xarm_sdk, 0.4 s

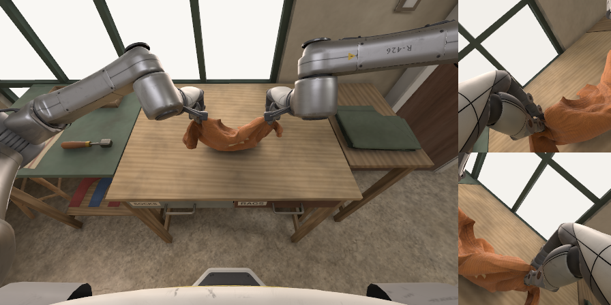R 585 -127 1029, 19 3 -98, 97 18 19, 0, tips 17 42 136, 19 58 136, 8 56 137, -11 51 132. L 594 96 1022, 18 -4 -98, -96 20 -18, 0, tips 17 -43 135, 26 -55 136, 6 -54 136, -12 -51 131. Base. Head 0 53. Camera 131 0 1453, 60 0 -80, 0 -100 0
right.set_servo_cartesian([585.0, -127.3, 1029.0, 169.2, 0.1, 100.3])
right.set_gripper_position(0)
right.move_thumb(17.0, 42.1, 135.7)
right.move_index(19.3, 57.7, 135.9)
right.move_middle(8.3, 56.4, 137.1)
right.move_ring(-10.9, 50.8, 131.6)
left.set_servo_cartesian([593.9, 96.1, 1021.8, -169.5, 0.0, -101.8])
left.set_gripper_position(0)
left.move_thumb(17.2, -43.2, 135.1)
left.move_index(25.9, -55.2, 136.1)
left.move_middle(5.8, -53.6, 136.1)
left.move_ring(-11.5, -51.1, 131.1)
base.move(0.0, 0.0, 0.0)
head.move(0.1, 52.7)

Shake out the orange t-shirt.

right.set_servo_cartesian([598.2, -121.1, 1088.1, 165.6, 0.1, 96.1])
right.move_thumb(21.7, 77.4, 119.0)
right.move_index(21.3, 39.0, 127.9)
right.move_middle(5.9, 43.1, 130.0)
left.set_servo_cartesian([600.7, 111.0, 1082.8, -165.9, 0.0, -96.8])
left.move_thumb(21.0, -76.1, 119.3)
left.move_index(20.6, -35.2, 126.8)
left.move_middle(5.5, -43.2, 130.6)
left.move_ring(-11.5, -50.9, 130.9)
base.move(0.0, -0.1, 0.0)
